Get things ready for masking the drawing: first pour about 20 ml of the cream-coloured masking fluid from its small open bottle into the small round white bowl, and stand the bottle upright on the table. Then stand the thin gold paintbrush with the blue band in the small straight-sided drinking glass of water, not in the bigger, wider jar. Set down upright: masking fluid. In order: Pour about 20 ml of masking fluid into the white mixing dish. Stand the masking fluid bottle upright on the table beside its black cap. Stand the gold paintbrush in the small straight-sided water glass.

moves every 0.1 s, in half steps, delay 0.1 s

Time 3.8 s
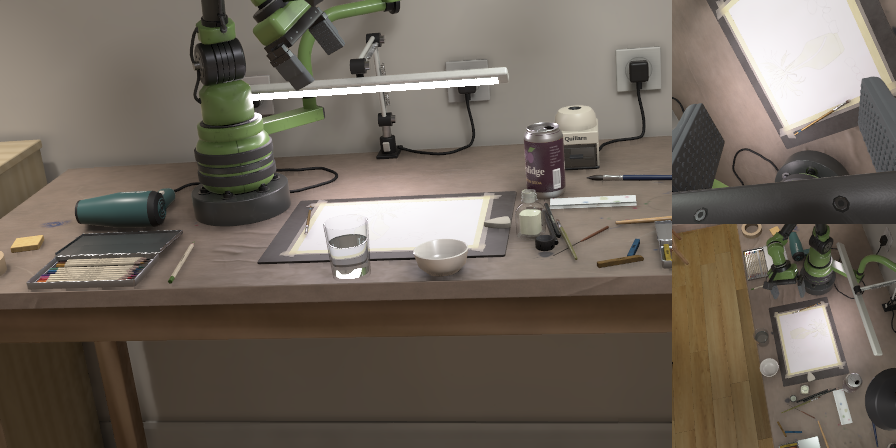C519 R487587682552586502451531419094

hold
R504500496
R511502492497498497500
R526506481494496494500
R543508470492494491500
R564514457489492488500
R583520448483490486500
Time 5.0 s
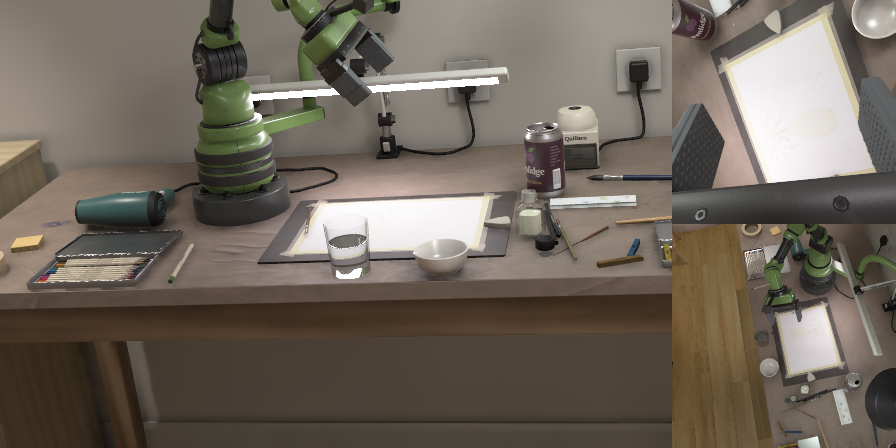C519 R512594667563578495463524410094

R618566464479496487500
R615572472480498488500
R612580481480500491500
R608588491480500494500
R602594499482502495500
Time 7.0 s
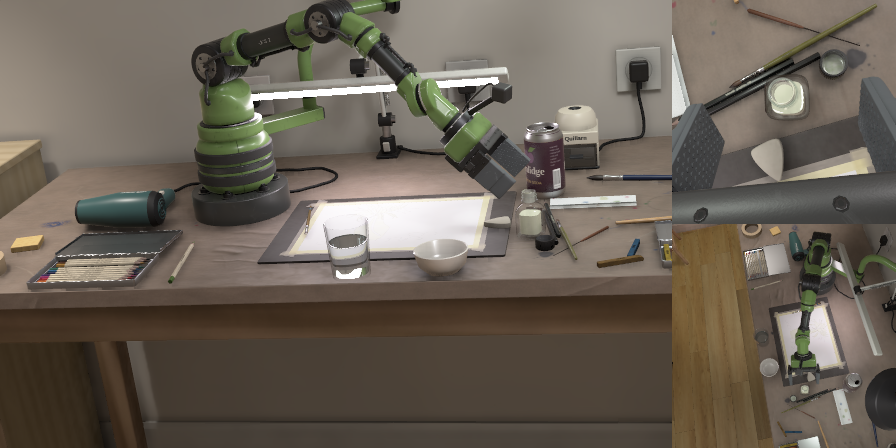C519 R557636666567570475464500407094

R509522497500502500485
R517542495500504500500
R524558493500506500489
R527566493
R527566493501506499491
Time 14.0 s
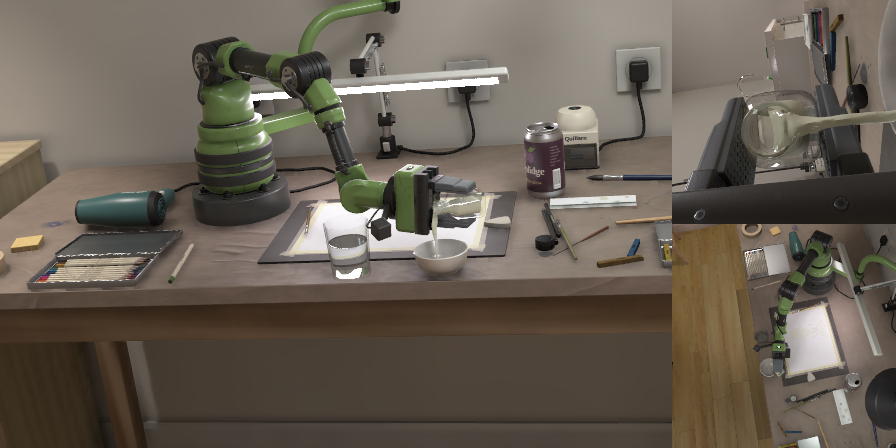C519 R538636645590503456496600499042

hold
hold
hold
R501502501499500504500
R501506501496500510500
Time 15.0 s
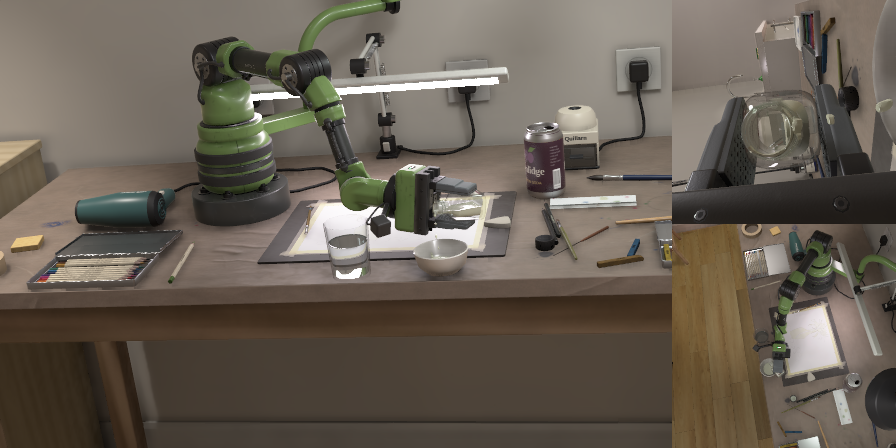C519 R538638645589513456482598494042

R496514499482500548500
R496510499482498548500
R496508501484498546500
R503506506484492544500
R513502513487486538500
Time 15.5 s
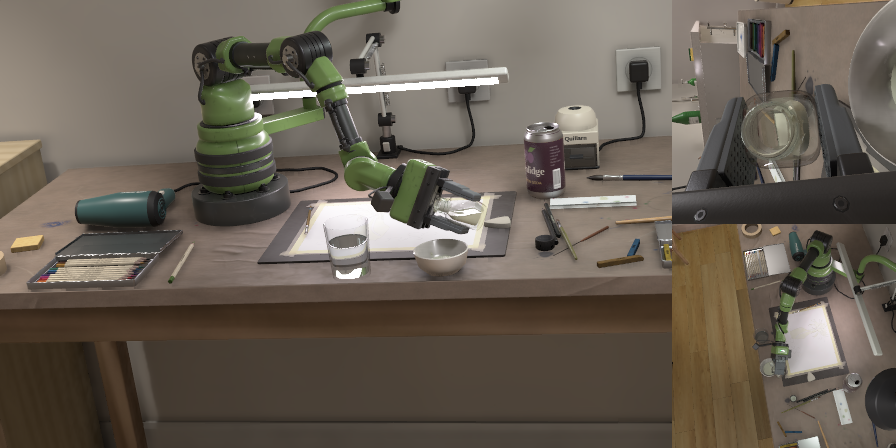C519 R537641644581536453452586482042

R528500526487476532500
R540500539488468525500
R549500548488462522500
R550502552490458521500
R547502552488458522500
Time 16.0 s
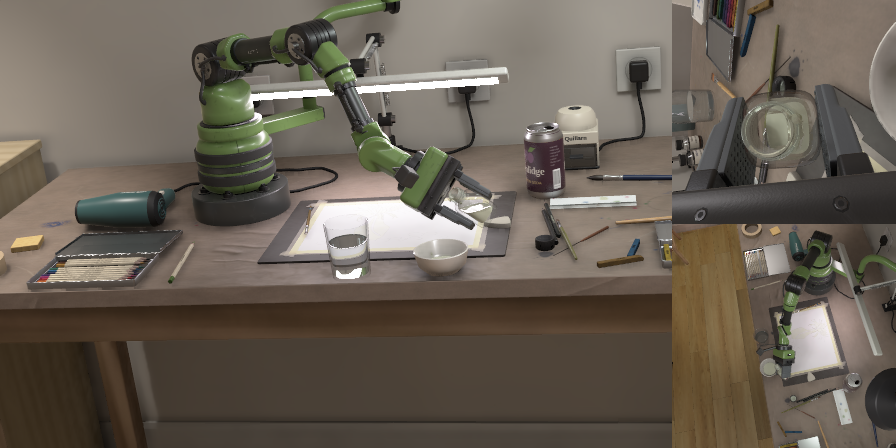C519 R544641651580549464440572464042

R543506550485458522500
R536508546483460525500
R533512540478462527500
R528514534476464526500
R526516530473468526500
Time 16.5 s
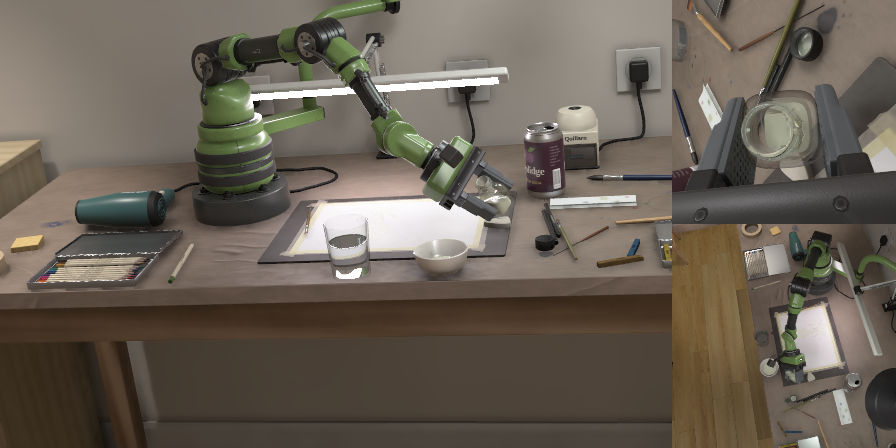C519 R552643661577561481443554438042

R524516524470470526500
R522516517467472526500
R522514512464474523500
R521512507463476522500
R524510505460478519500
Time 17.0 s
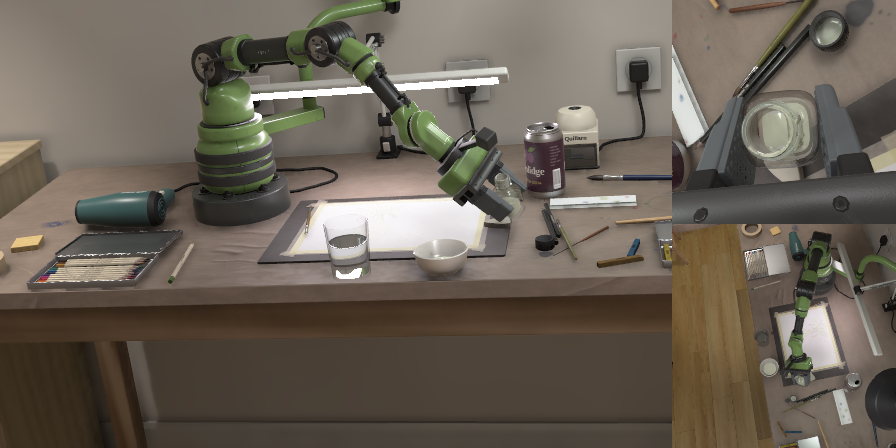C519 R556646664570569481449530420042

R525508500460478516500
R527510499464482512500
R527514496470486509500
R524522496480490505500
R521528493
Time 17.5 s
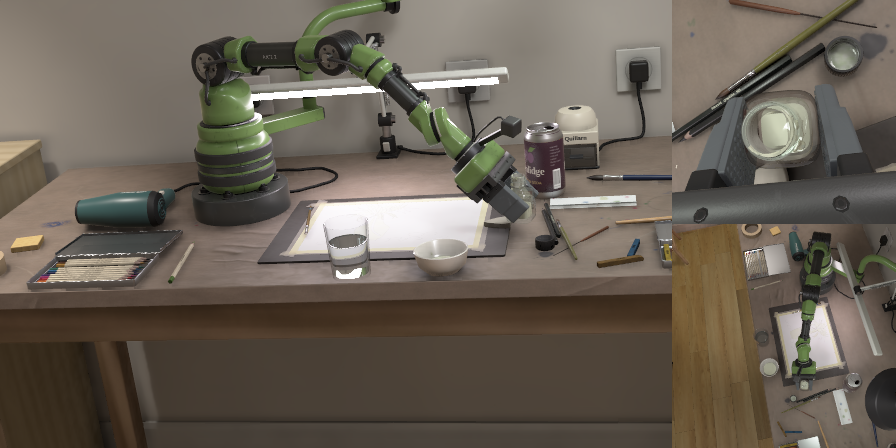C519 R561648665566570473458504409042

R514530495494496500500
R509528494497500500500
R503520497
R501514499
hold
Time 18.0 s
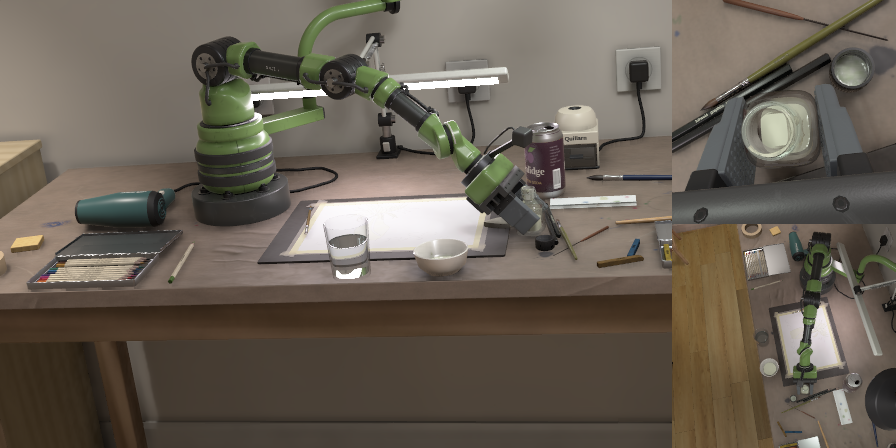C519 R564654664566569471460501409042

hold
hold
hold
hold
hold
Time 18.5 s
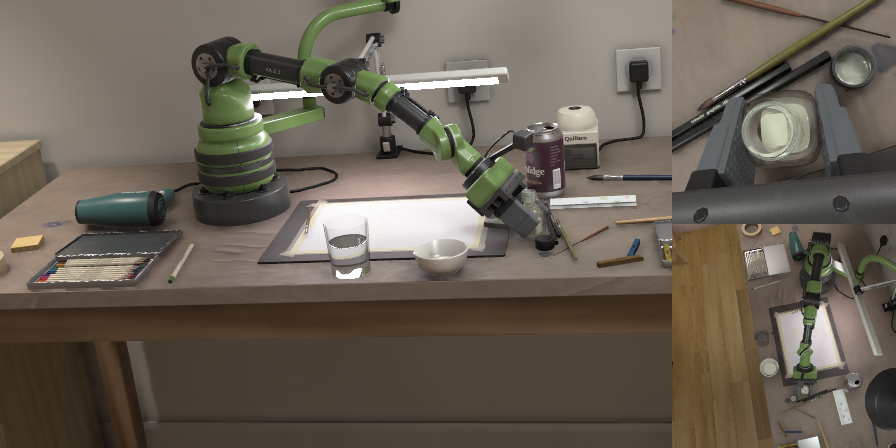C519 R564654664566569471460501409042

hold
hold
hold
hold
hold
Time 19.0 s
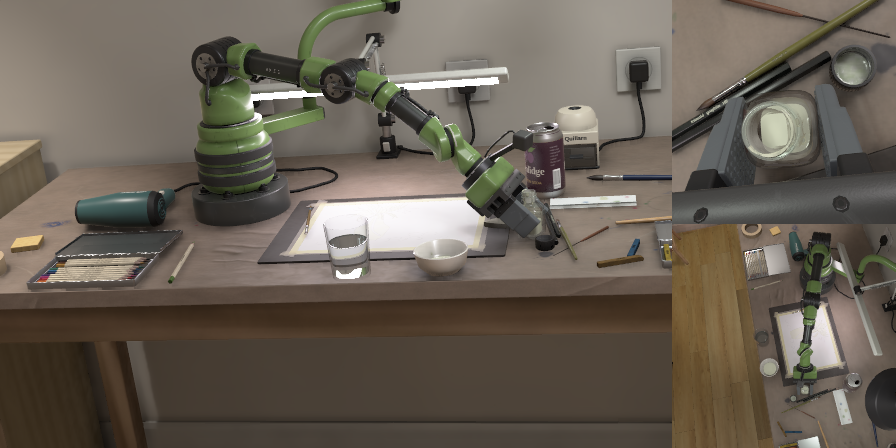C519 R564654664566569471460501409042

hold
hold
R500494500
R499488501
R497478503
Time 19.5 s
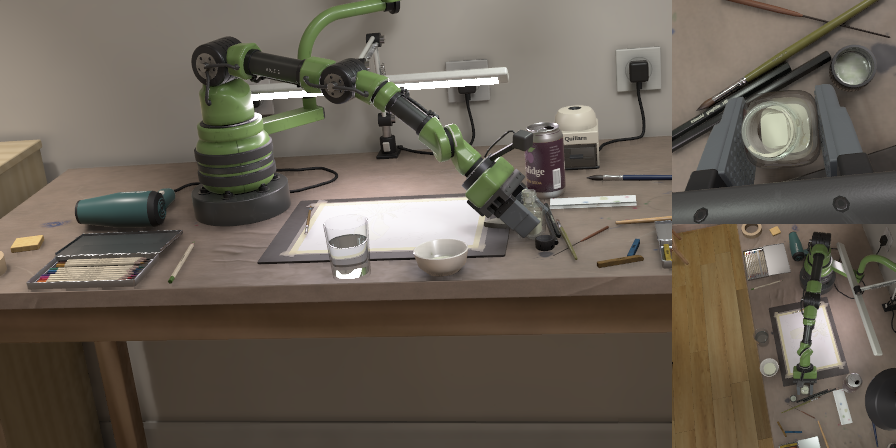C519 R564654664566569471460501409042

R493472504
R489468505503500500500
R482468504510504499500
R476472504518508496500
R473480504526512492500
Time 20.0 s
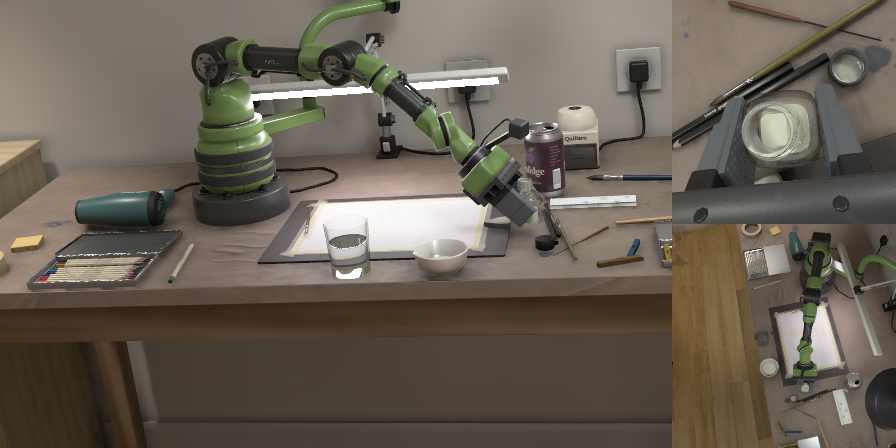C519 R562648664566570472459503409042

R474486502531516489500
R475490500536518485500
R477488497538522482500
R477488494539524479500
R479484490536526477500
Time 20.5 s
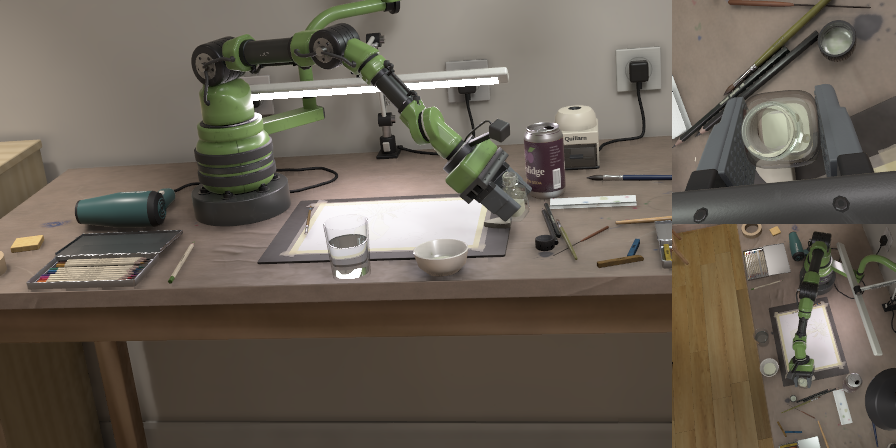C519 R557646665569569481450527418042

R478484485534526475500
R478484480530528474500
R478484474527530474500
R474486467524534474500
R470488463522536473500
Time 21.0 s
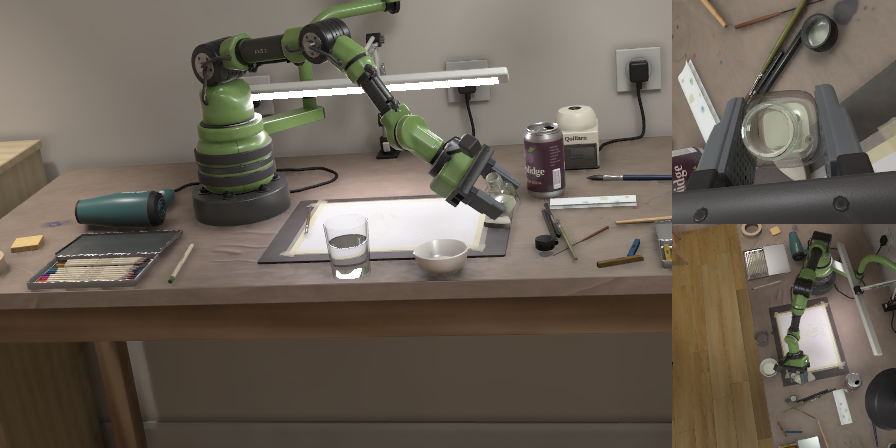C519 R552643661577561481443553437042

R464490457520538475500
R461492454516540476500
R456494448515542478500
R451496447510542479500
R449500450509540483500
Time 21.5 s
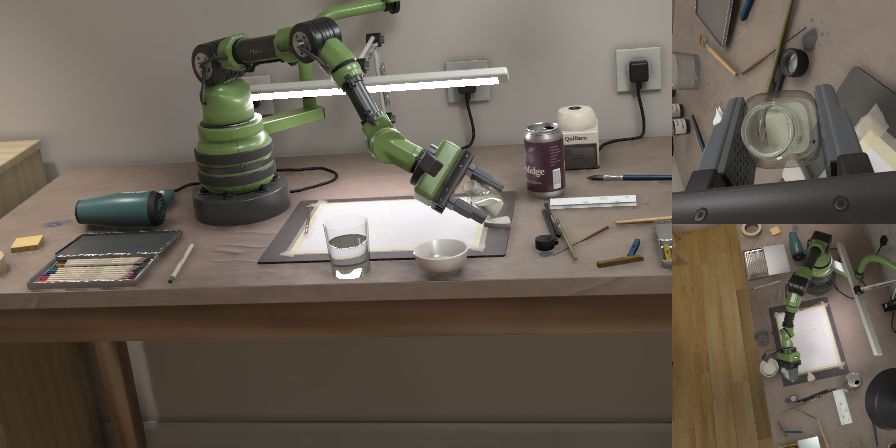C519 R545641652580550467440570461042

R451502455504536487500
R461502465503530492500
R471502475503522494500
hold
hold
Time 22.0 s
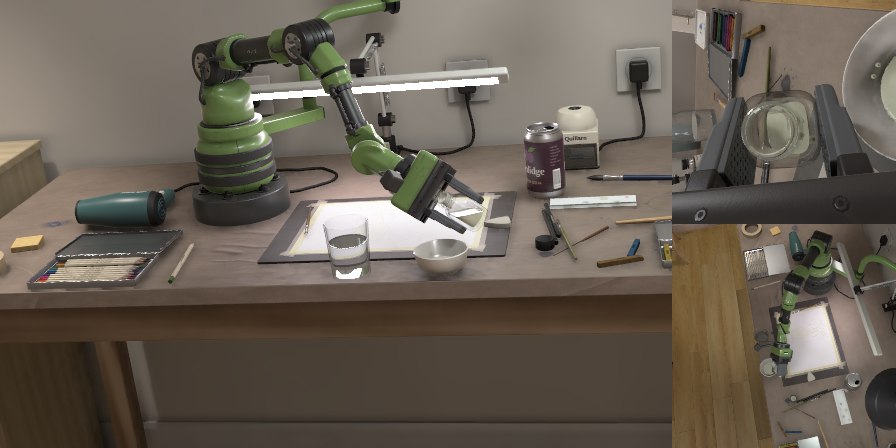C519 R536641644575545452439576477042

hold
hold
R501498499500500494500
R501498499502502490500
R503498500505502482500
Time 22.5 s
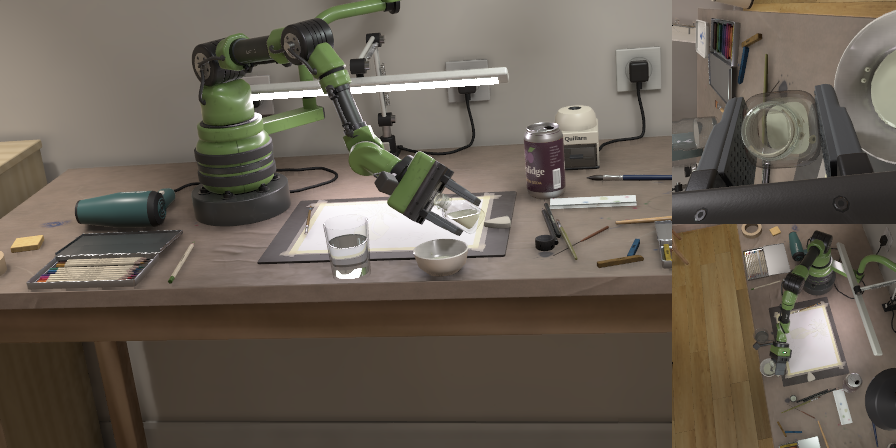C519 R536641644575544451440577478042

R506498500508502473500
R507496502512500463500
R507494502515500458500
R506490503516500454500
R504488501516500454500
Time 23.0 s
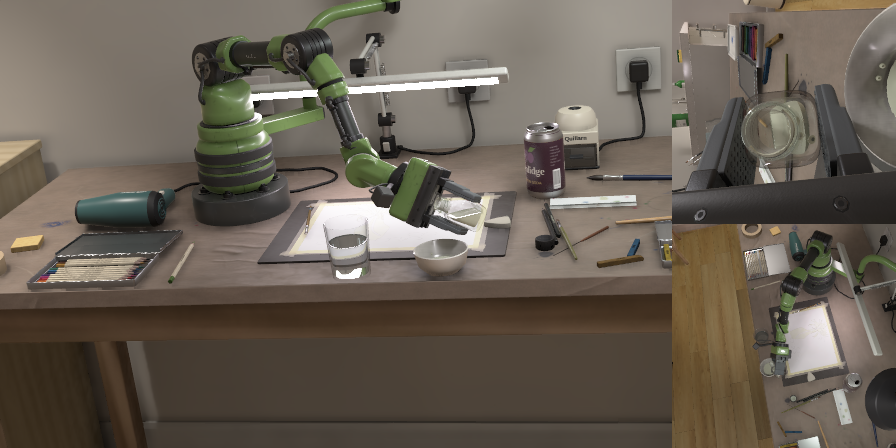C519 R537640644583531453458589484042

R501484501518500452500
R501482501516500454500
R500480500518500455500
R500480500515500458500
R499482499513500465500
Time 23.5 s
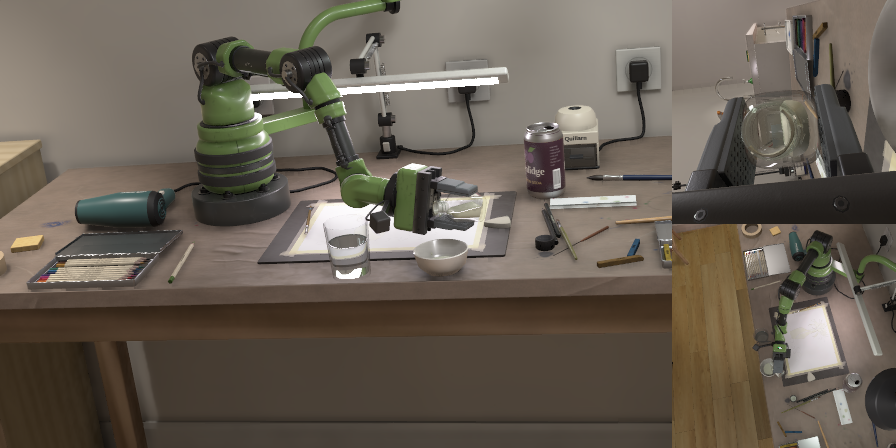C519 R538637644589508455489599496042

R497486500510500473500
hold
R500498500501500496500
R500504500496500507500
R503510500493500518500
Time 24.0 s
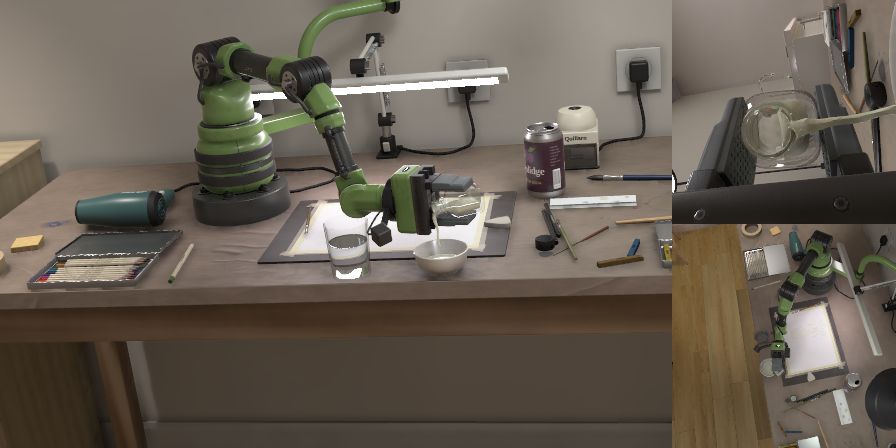C519 R537635644589498455503600501042

R501514501490500530500
R501520501487500538500
R500520500484500544500
R500520500484500546500
R499516499482500548500
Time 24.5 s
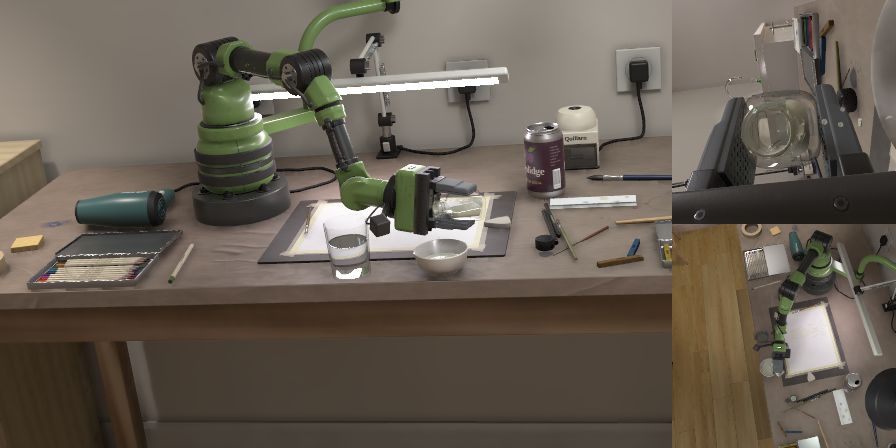C519 R537638644588514455481598493042

R496514499482500548500
R496510499482498548500
R496506501484496546500
R506504509485492542500
R515500516487484535500
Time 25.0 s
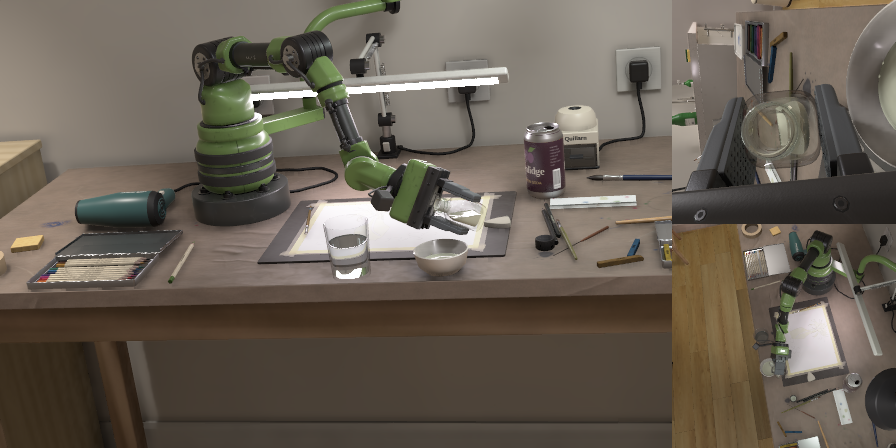C519 R537641644580536452450585481042

R531500529488476528500
R542500540490466524500
R549500548488460522500
R550500552488458522500
R546502550485458522500
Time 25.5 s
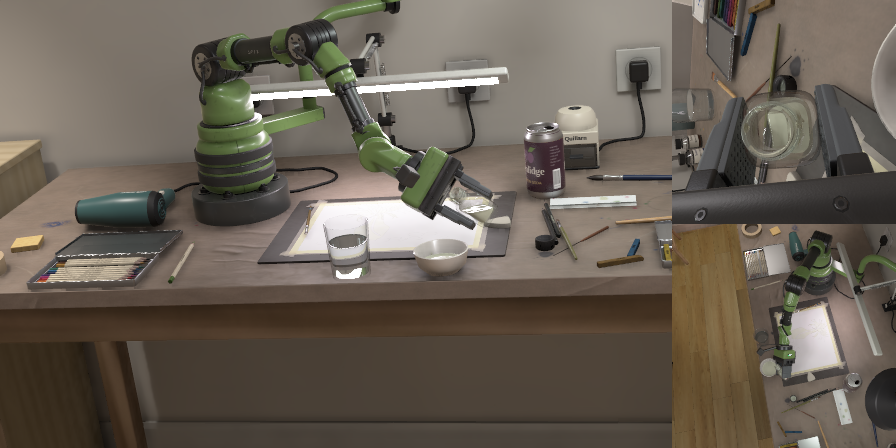C519 R544641651580548464440571463042

R542506549485460522500
R536510546483460525500
R532512542480462525500
R528514534476466526500
R525516529473468526500
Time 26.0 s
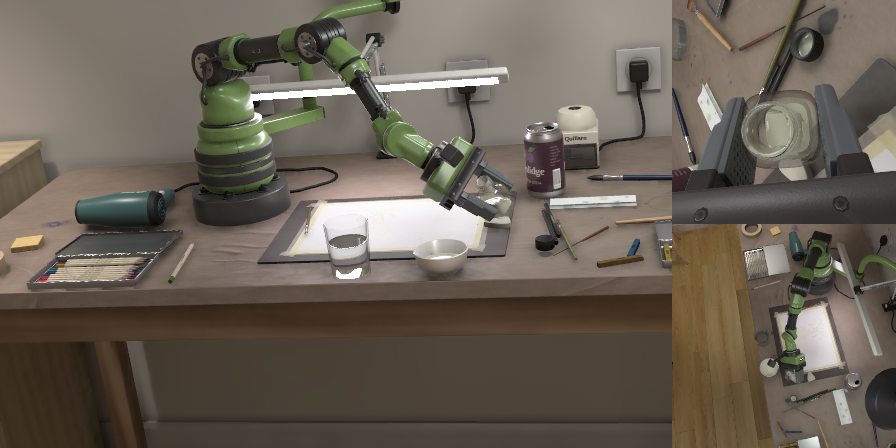C519 R552643660578559480443555439042

R524516522470470526500
R522516517467472526500
R522514512464474523500
R521512507463476522500
R523510503460478519500
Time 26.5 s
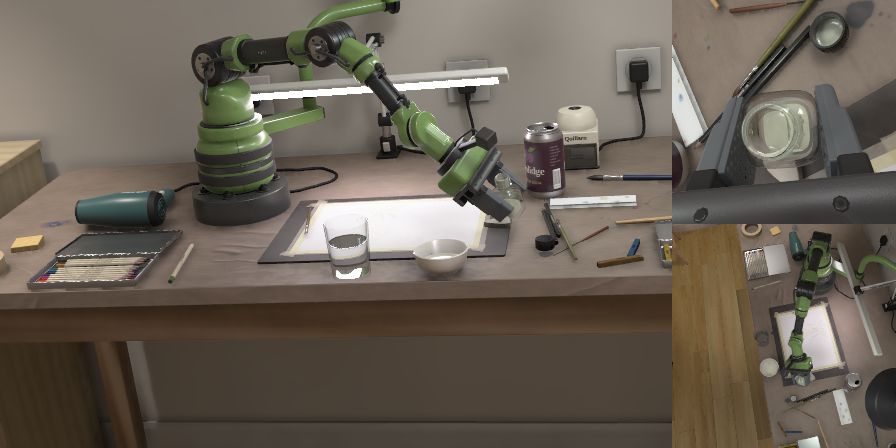C519 R556646664570568481449530419042

R525508500460480516500
R528510498464482512500
R527514496472486508500
R526522495482490504500
R520528495489494503500
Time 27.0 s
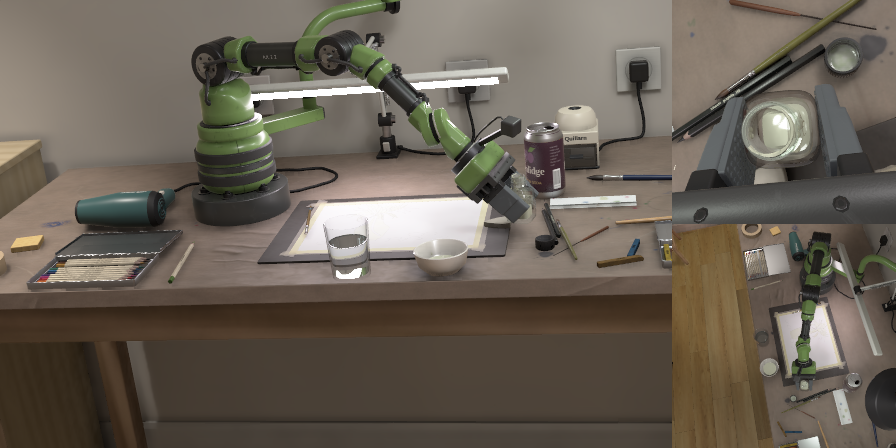C519 R561648664567569473459504409042

R514530495
R507528496497500500500
R504520496
R501514499
hold
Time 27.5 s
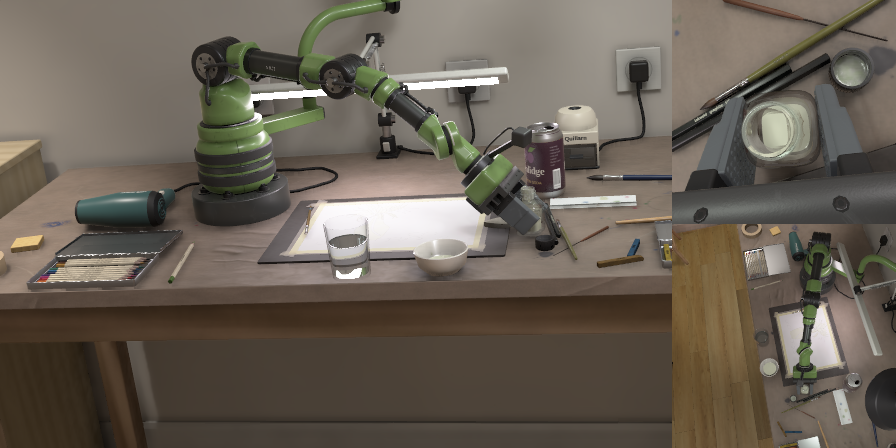C519 R564654664567569471460500408042

hold
hold
R500500500499500501519
hold
hold
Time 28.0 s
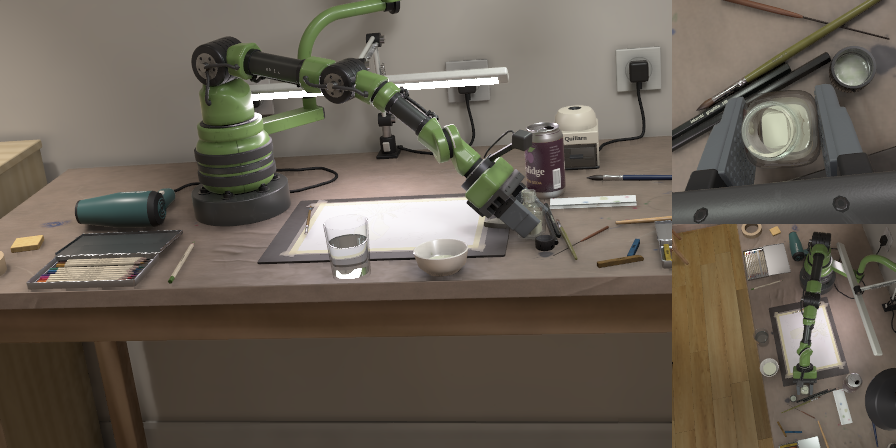C519 R564654663567569471460500408059

hold
hold
hold
R499498501501500499481
R499494501503500500491
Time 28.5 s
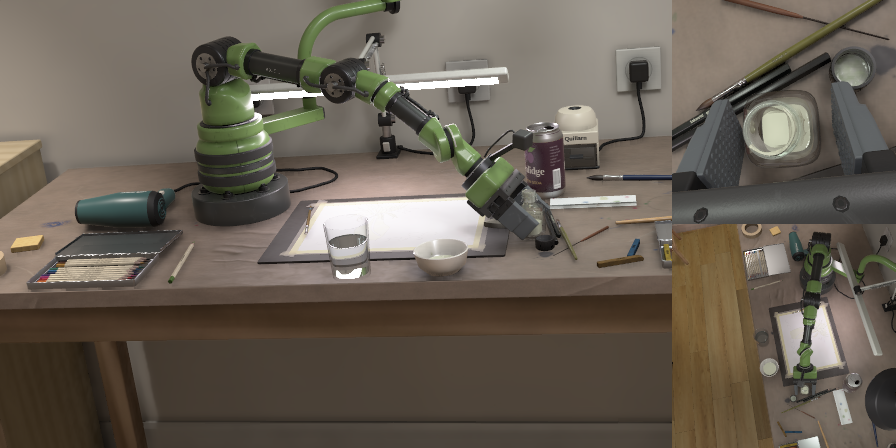C519 R564654664566569471460500408061

R497484503
R494474503501500499510
R490458504
R483448505
R476440507497498503500
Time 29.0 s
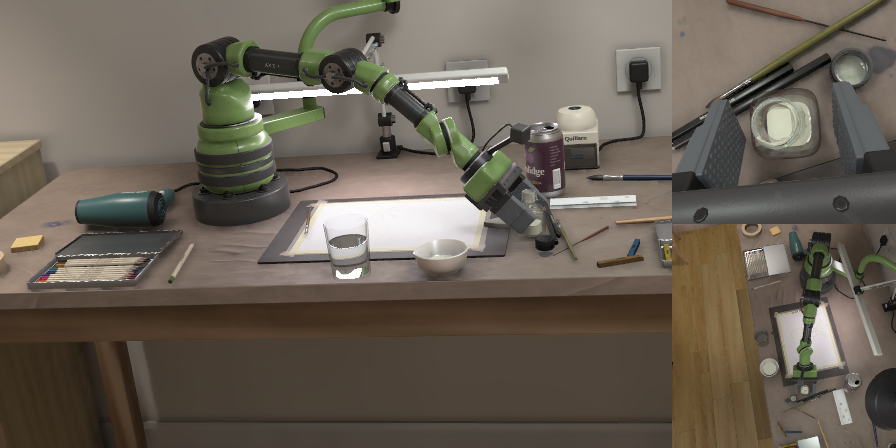C519 R563650664567569472460501408062

R469438508497494506500
R462446509493490510500
R453458509490484515500
R448478509486478520500
R440494507484472524497
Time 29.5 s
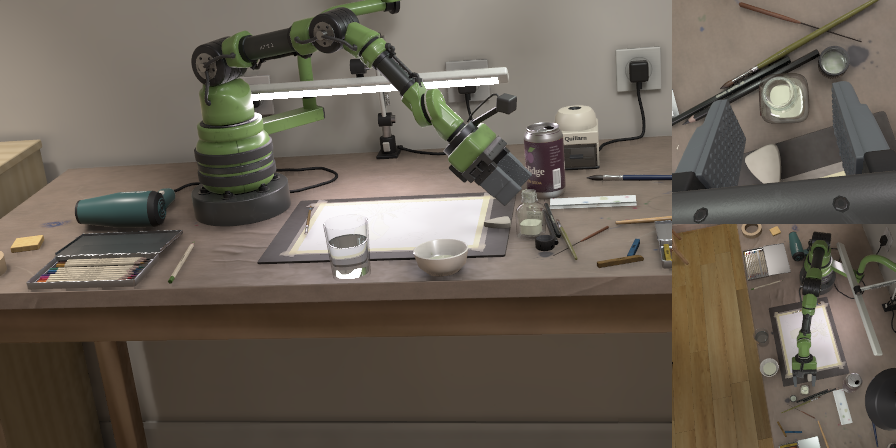C519 R556639666564571473466495406062

R438510507483468528500
R436516509483464528500
R435520510484462529500
R432520513484462529496
R432520516485462528500
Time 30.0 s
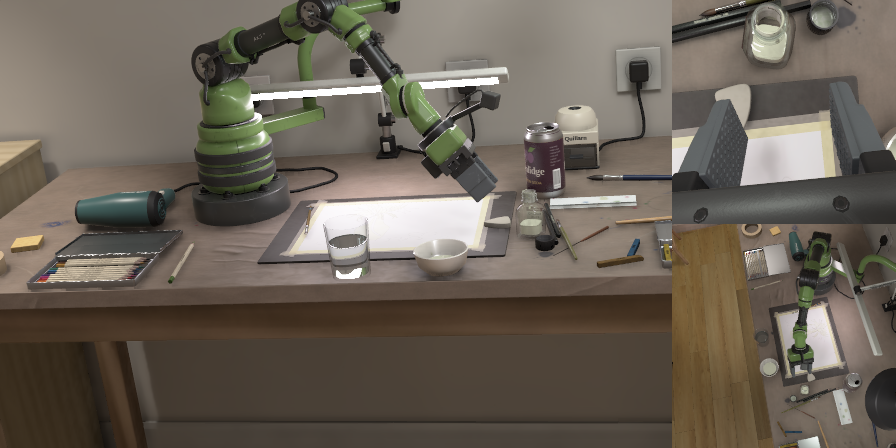C519 R544640667556580478490479403055

R429520519487460527500
R429520521490460527500
R429518524490458527496
R429518527492458527500
R427518528494456525500
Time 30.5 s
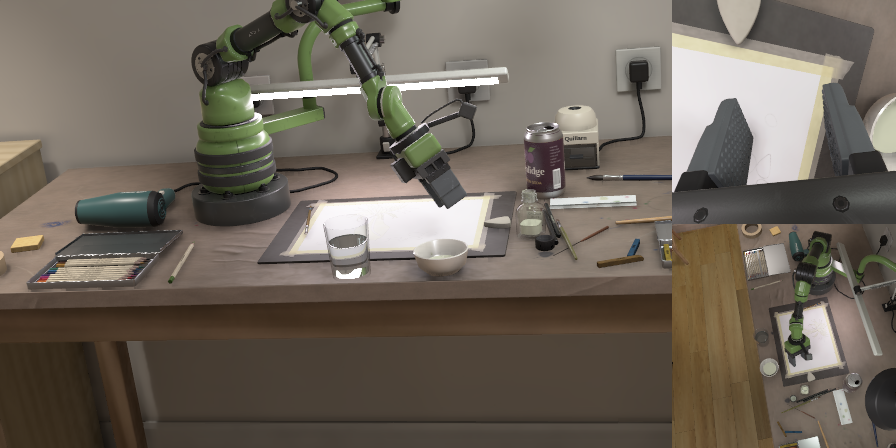C519 R528644671545588485525472408051

R426518533495456524500
R423516535497456523496
R423514538500454523500
R423512541501454521500
R424512543502454520500
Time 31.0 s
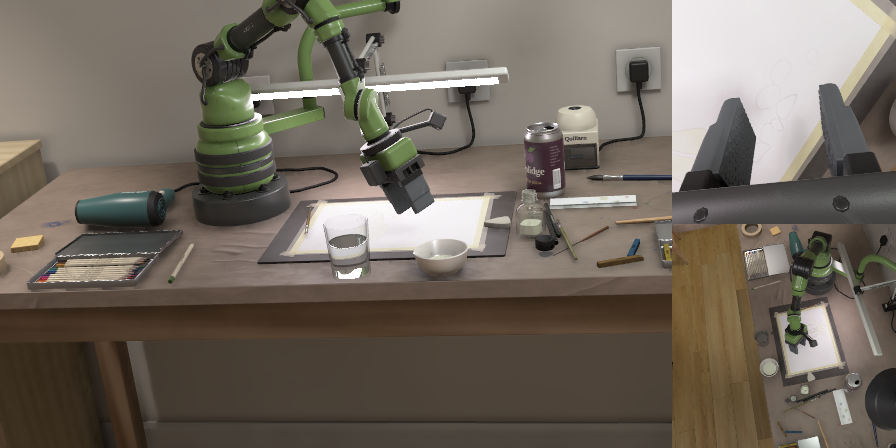C519 R515647677534594494554475419047

R424510545504454518496
R423508547505454517500
R421506551508454517500
R423504555510452516500
R424502557511452514496
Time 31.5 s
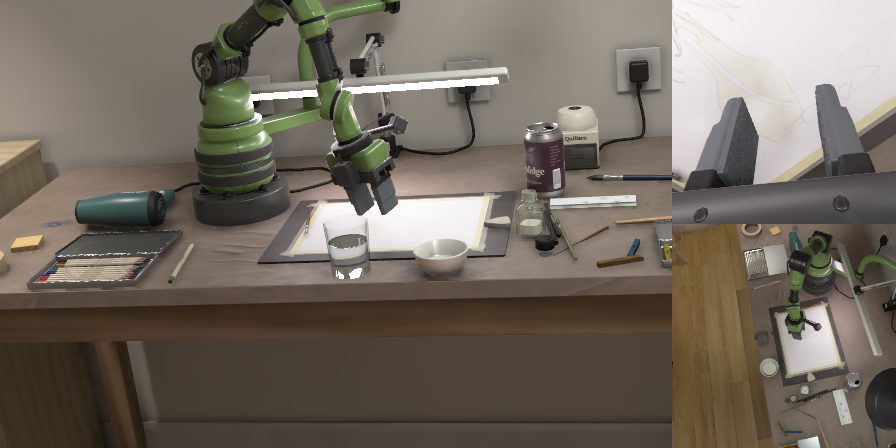C519 R499649687522597506579485441043

R425500558513452513500
R427498560514454512500
R427494562517454509500
R428492564518454507496
R432492565518456505500
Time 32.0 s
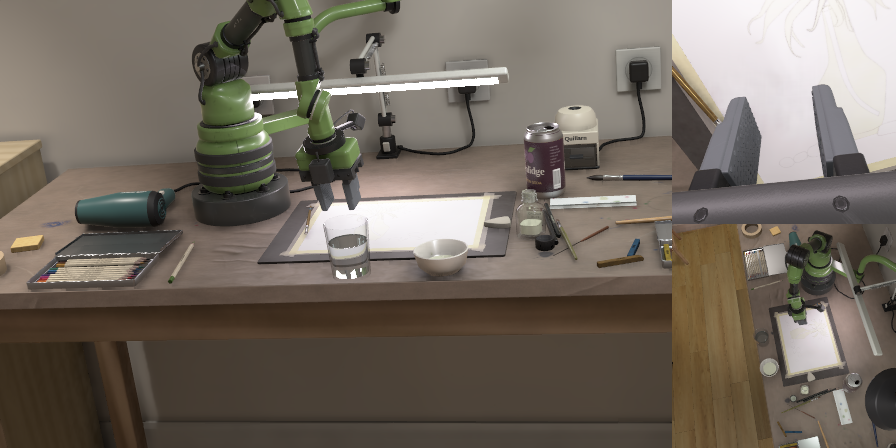C519 R485648698510597520595496469035

R440492564517460503500
R449498560516466502500
R462502556514474500496
R475512549511482500500
R487518544
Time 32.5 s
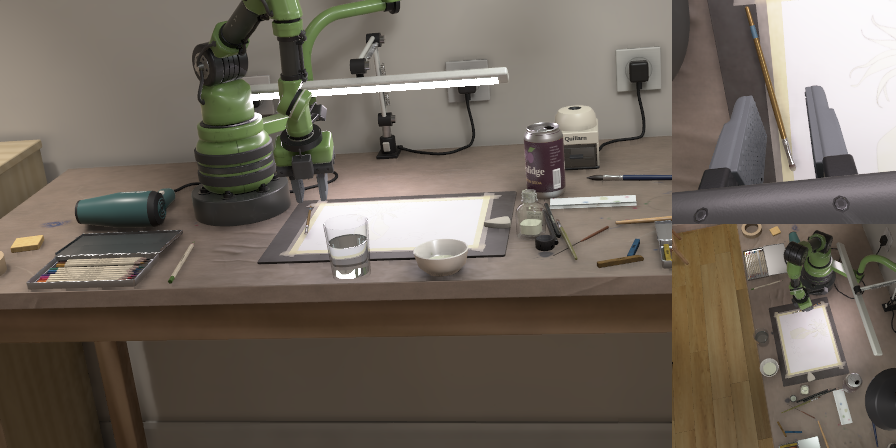C519 R474647710502595532600500493031

R494522537503494500500
R495524532501498501496
R498522527500498500500
R498520521
R497514514
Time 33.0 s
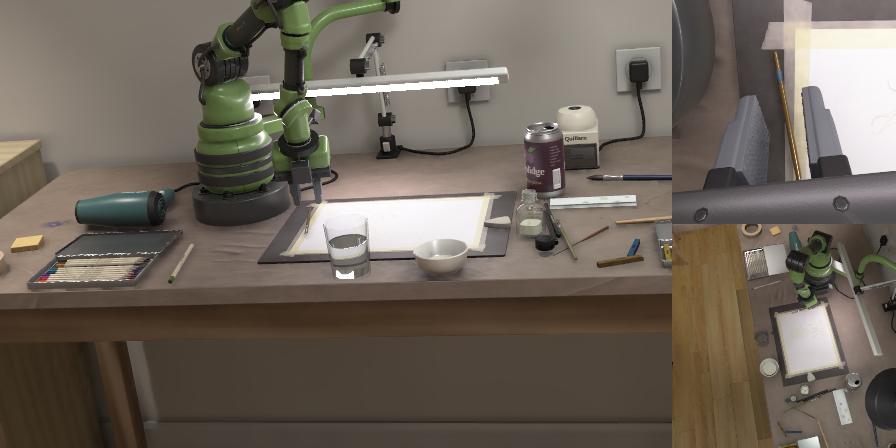C519 R473652717501594534600500497027

R497510508499500501500
hold
R500502503
hold
hold
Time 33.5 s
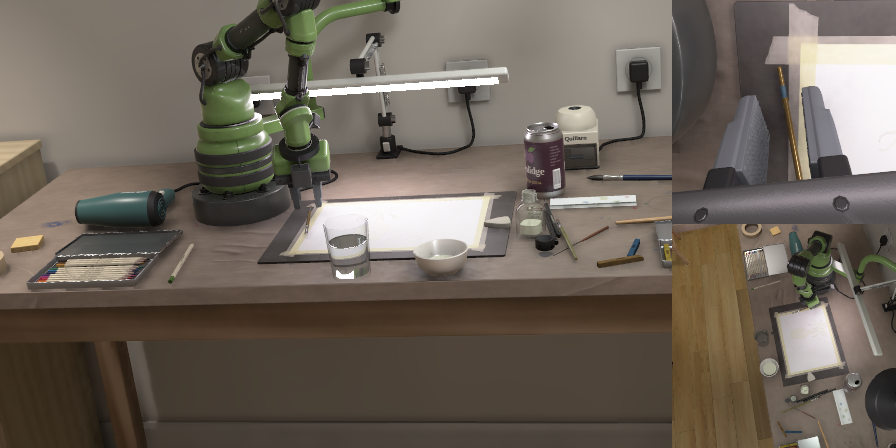C519 R472653719500594534600501497027

hold
R500500500500500500497
R500504503500500500496
R500508506
R500510508501500499500
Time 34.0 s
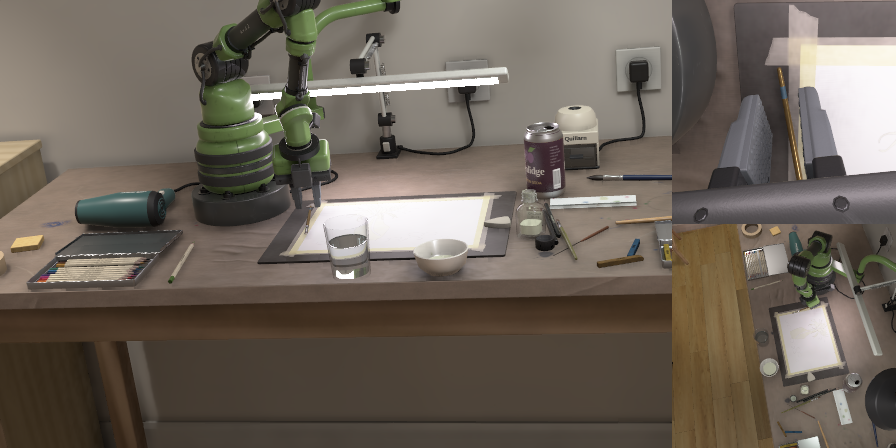C519 R472654719500594534600501497023

R500512508501500499497
R501512507
R503514506500500500497
R501514504
R500514503
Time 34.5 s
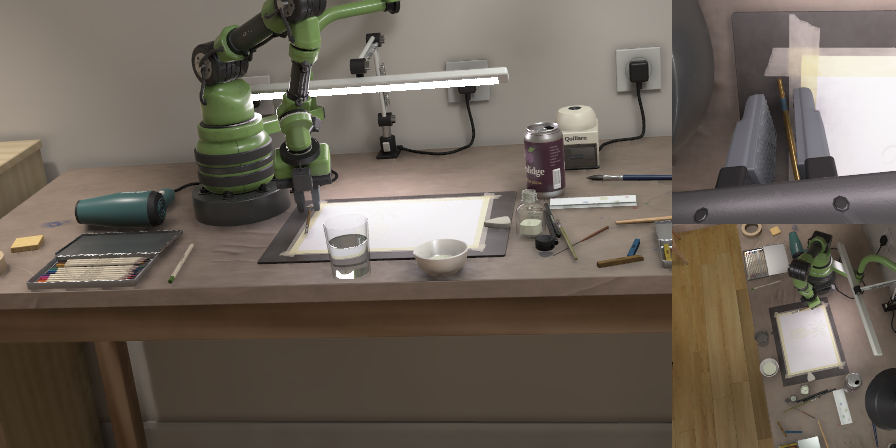C519 R473656721501594534600500497017

R500510500
R500500500
hold
hold
hold
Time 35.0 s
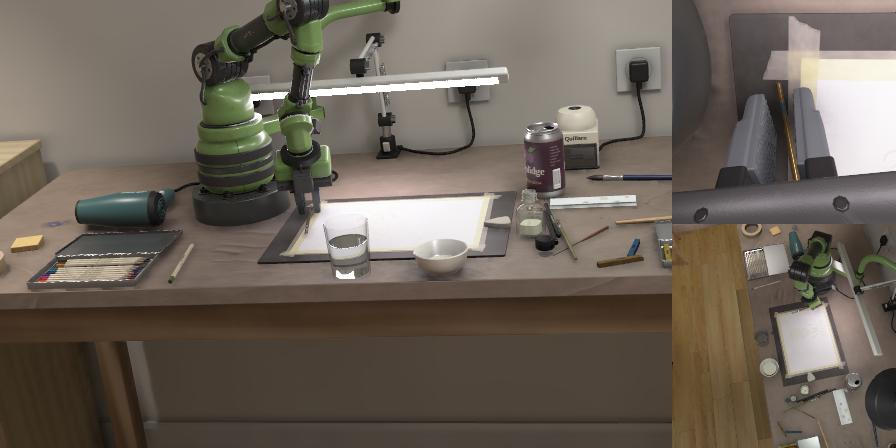C519 R473657721501594534600500497017

hold
hold
hold
R500500500500500500497
hold
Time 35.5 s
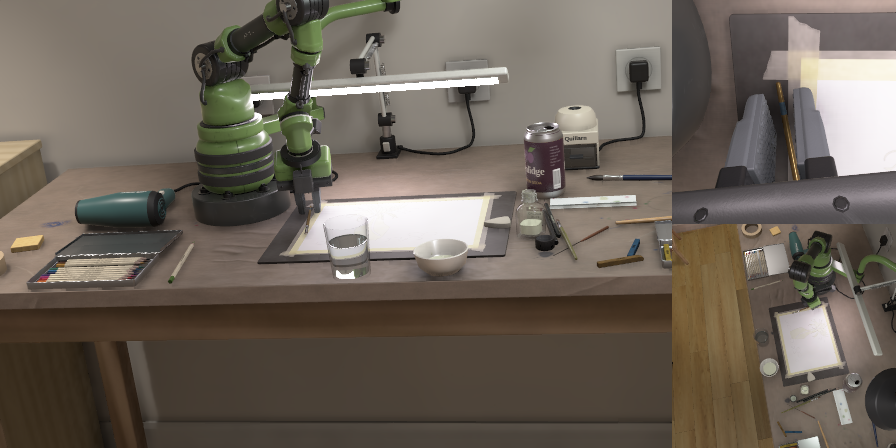C519 R473657721501594534600500497014

R500500500500500500497
hold
R500500500500500500497
hold
R499500501500500500497
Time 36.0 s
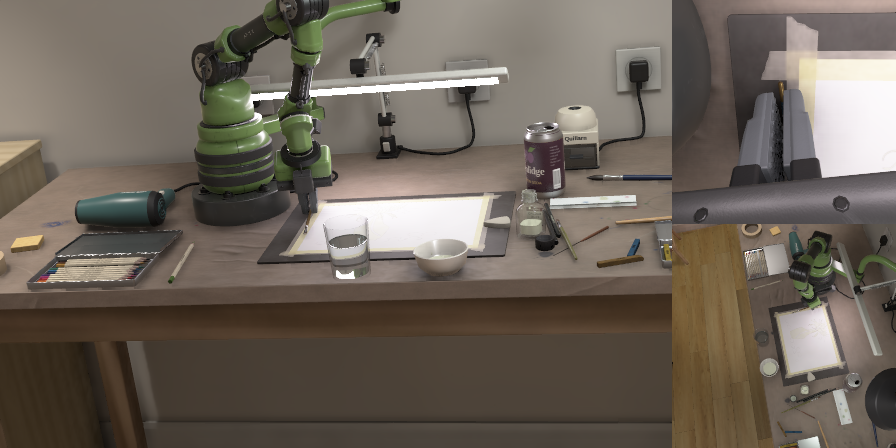C519 R473657721501594534600500497005

hold
hold
hold
hold
R500494497500500500509
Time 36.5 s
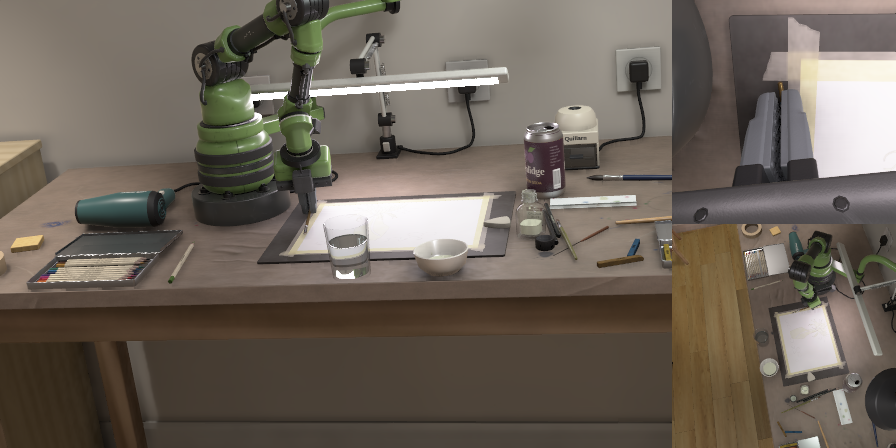C519 R472657721501594534600500497003

R501488496
R502480490501500499500
R502476484
R500474477
R500472472
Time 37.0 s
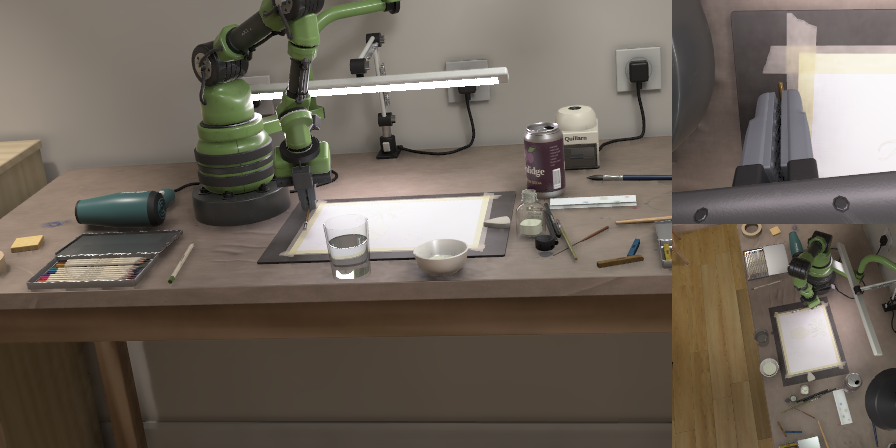C519 R473654719501594535600500497003

R501472469
R501472466499500499500
R503472466500502497500
R509472466501506496500
R517470469507510493500
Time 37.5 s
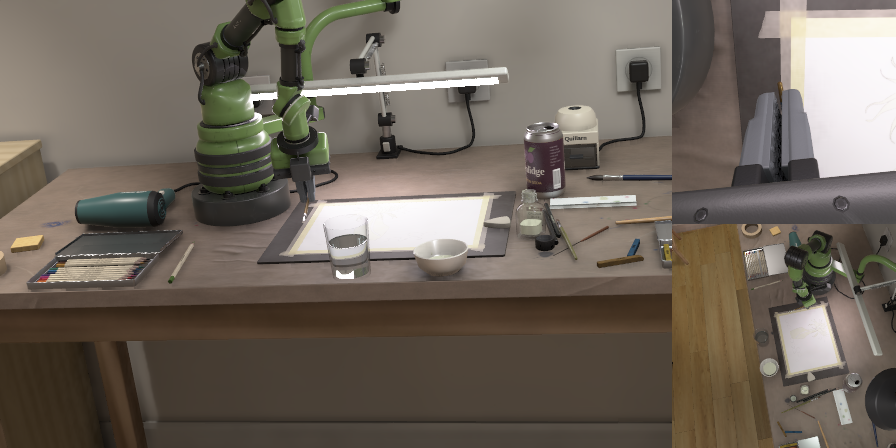C519 R473648713503594535600498496004

R527468471510516487500
R540462472517522480500
R550458471519526473500
R559454468522528468500
R560452467522530465500
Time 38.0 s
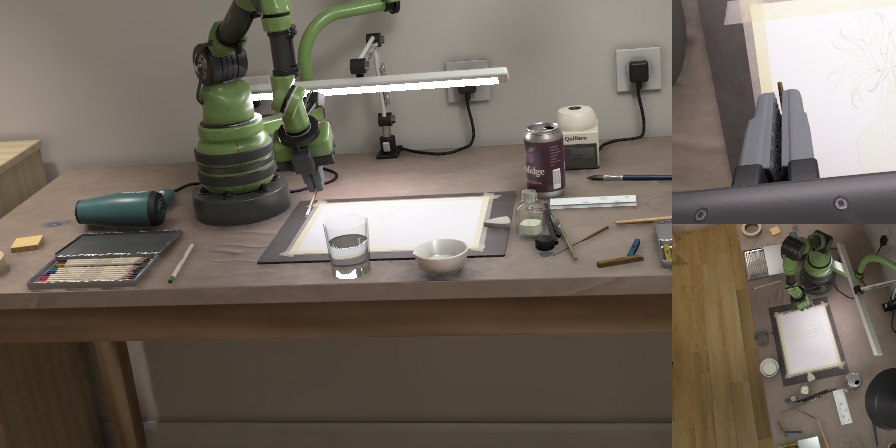C519 R480641707518589542598488483004

R560448464522530462500
R557446461522528462500
R554444458522528462500
R550442457522526462500
R545442454522526459500
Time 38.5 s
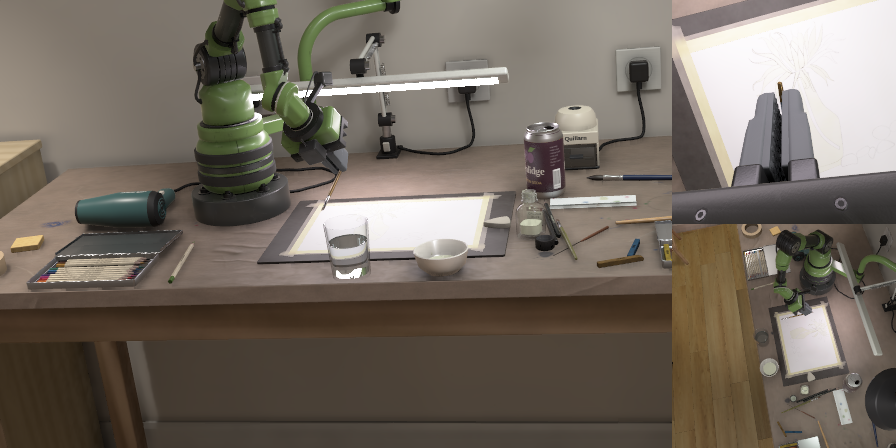C519 R492629699551572548585467459004

R539442454522526459500
R533444451522526459500
R529446450522526459500
R524448447523524461500
R518450444523524461500
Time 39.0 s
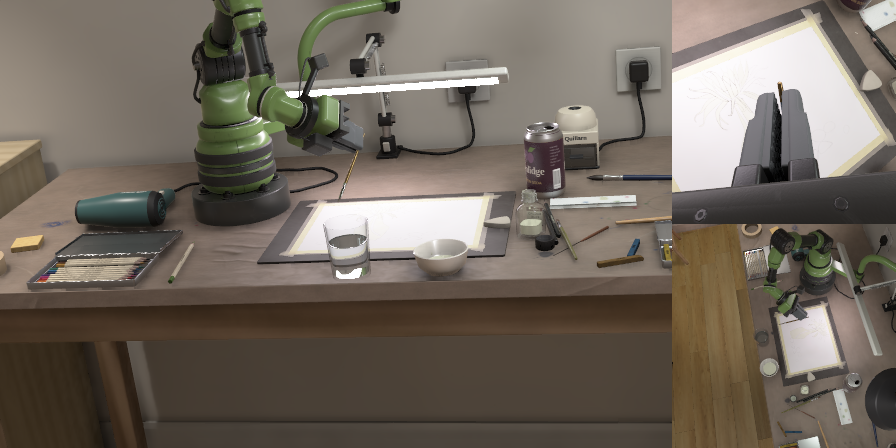C519 R499618689576546546565454439004

R514454442522526462500
R508458439522526462500
R501462438522528462500
R495464438522526462500
R490468435522528462500
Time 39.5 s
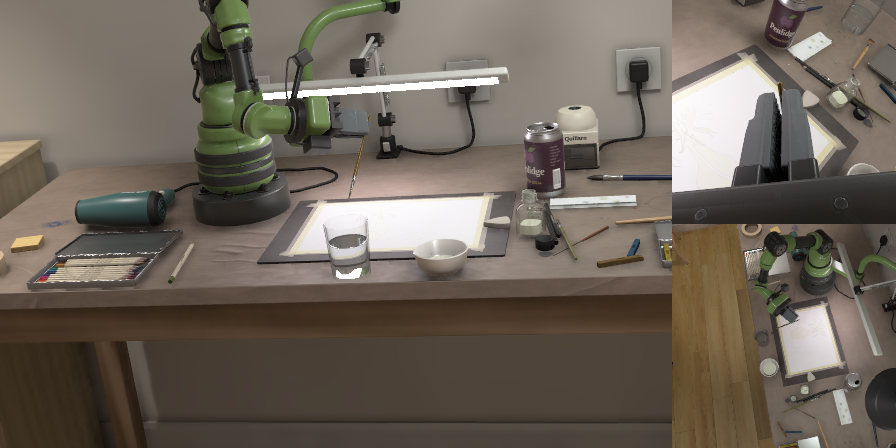C519 R501610678590520538543451424004

R486472433522528462500
R479476432522530462500
R474478433520530464500
R471482436520528466500
R473488443516524471500
